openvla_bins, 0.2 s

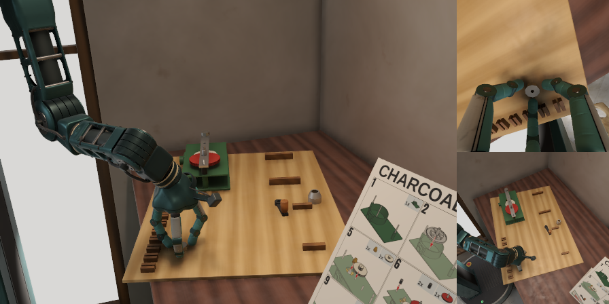R -102 193 995, 5 93 37, -83 24 -50, 37, tips 0 -27 152, 23 13 152, -23 13 152. Base. Camera 562, -5 -93 -37

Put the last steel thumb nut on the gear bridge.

128 128 128 128 128 128 62 128 130 128 128 128 128 129 128 128 128 128 128
